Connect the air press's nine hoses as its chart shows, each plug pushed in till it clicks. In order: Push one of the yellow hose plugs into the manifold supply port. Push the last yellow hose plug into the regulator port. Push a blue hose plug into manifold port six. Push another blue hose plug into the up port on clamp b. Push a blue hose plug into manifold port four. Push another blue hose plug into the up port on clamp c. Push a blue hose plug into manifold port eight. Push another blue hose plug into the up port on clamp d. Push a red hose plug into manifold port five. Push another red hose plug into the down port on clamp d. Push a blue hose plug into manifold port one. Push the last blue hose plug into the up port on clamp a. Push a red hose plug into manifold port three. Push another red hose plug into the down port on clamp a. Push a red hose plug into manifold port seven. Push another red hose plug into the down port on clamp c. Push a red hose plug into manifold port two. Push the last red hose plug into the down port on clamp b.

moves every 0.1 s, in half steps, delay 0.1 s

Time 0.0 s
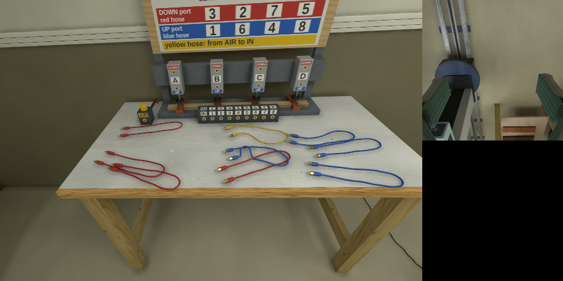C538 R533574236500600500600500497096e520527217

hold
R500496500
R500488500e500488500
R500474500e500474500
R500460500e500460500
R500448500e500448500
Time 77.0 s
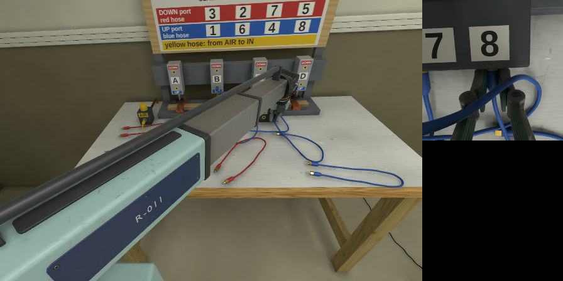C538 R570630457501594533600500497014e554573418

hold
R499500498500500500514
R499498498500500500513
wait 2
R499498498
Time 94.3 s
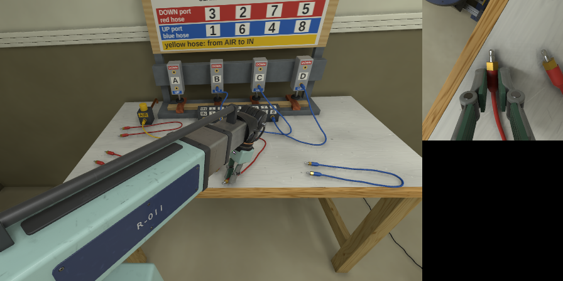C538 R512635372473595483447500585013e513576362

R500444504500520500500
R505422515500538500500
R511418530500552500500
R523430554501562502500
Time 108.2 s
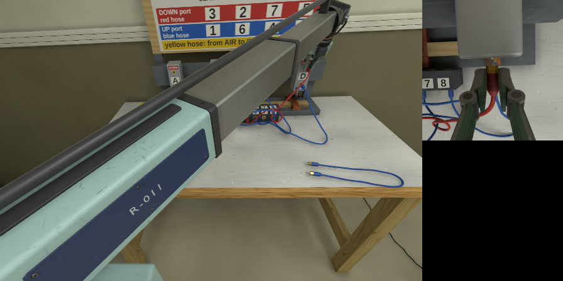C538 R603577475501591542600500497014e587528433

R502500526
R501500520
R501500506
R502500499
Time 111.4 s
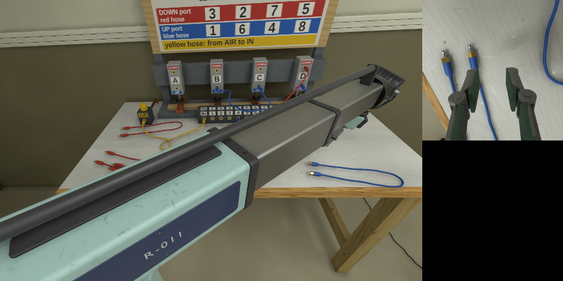C538 R598616392468594513536499593032e595559372

R486558471496478497500
R495526489
hold
R500500500500500500500
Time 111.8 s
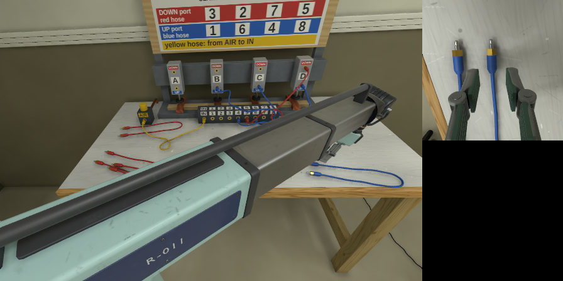C538 R596625386468595507523500597032e593569368

hold
R498504501
R490520503
R483538502
R481546503
R486542503
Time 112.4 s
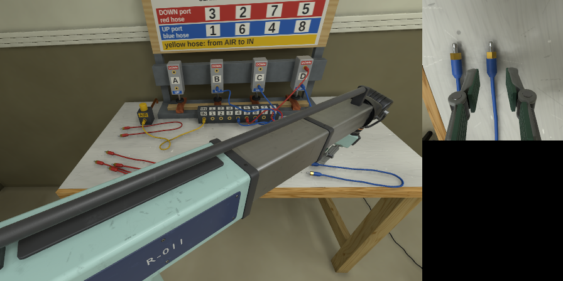C538 R594629387468595507523500597032e592572368

R492530502
R496520500
R498510501
R500504500500500500468
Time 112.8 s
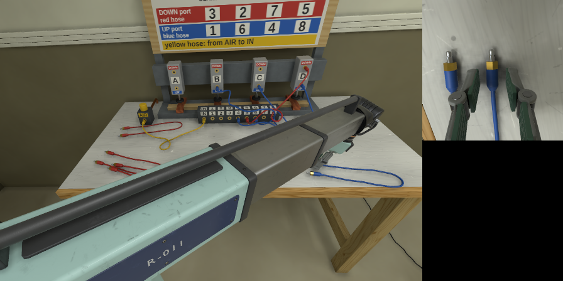C538 R592635387468595507523500597032e590578368

hold
hold
hold
hold
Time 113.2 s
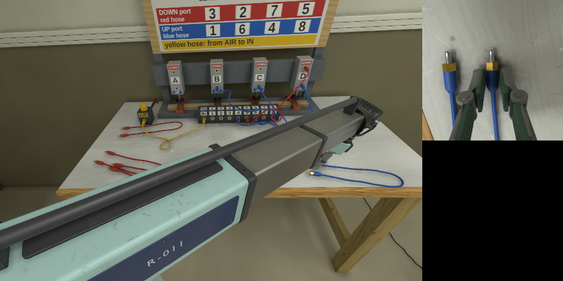C538 R592635387468595507523500597013e590578369

hold
hold
hold
R498472501500506500500
R493442504500512500500
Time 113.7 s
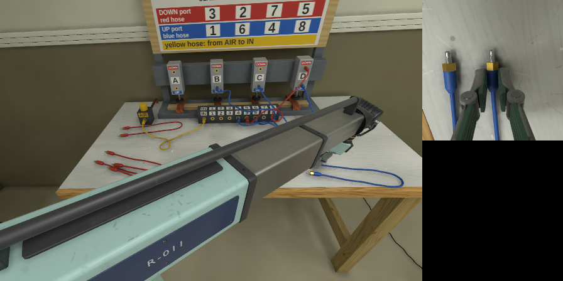C538 R592635387468595507523500597013e590578368

R471412514500524500500
R444408531500534500500
R411428550500542500500
R386458562500546500500
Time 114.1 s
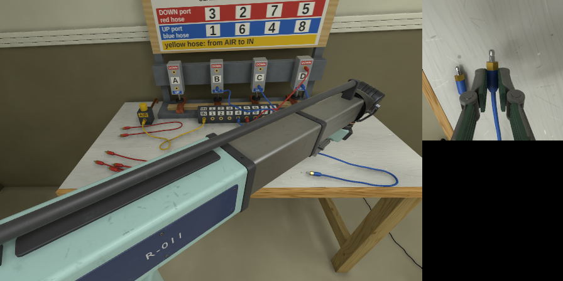C538 R586620391470595512539500592013e585566368

R372484567501548502500
R369498569501548502500
R369502569503548501500
R370502570502548499500
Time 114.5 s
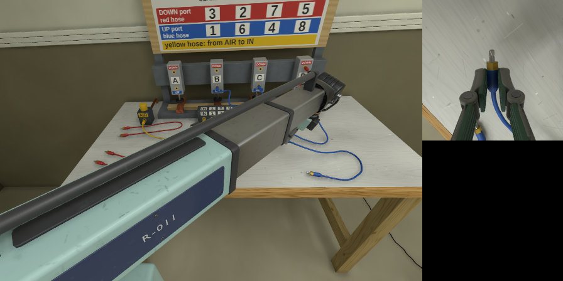C538 R563617403475595520564501577013e562561373

R370502570500550500500
R369502569500550500500
R369502569501548502500
R369502569501548502500
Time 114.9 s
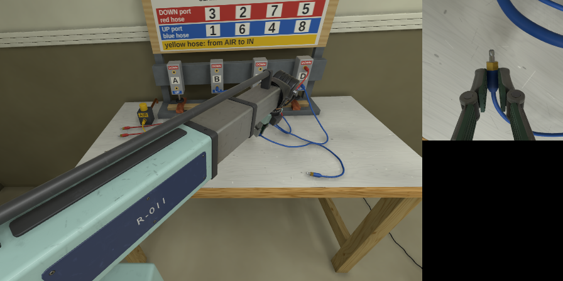C538 R536618417484595528586500550013e530562381

R370502570501548502500
R370502570500548500500
R372506571502548499500
R378512578502548499500
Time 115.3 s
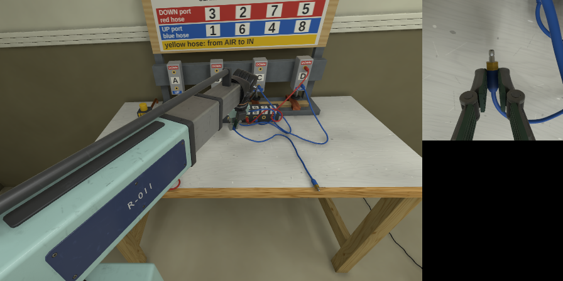C538 R515618428492595531597500526013e512562388

R397528588501544502500
R418544600501536502500
R450554592501524502500
R478552576
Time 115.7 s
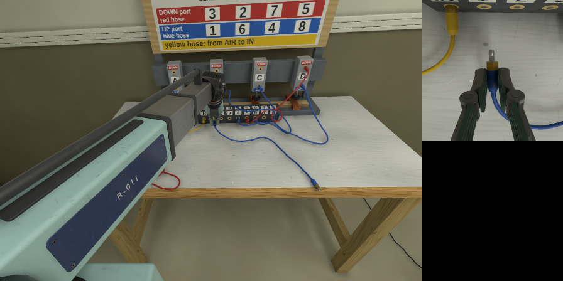C538 R497625447500595532600500499013e489568405

R496534545
R499516521
R499504503500500500500
hold
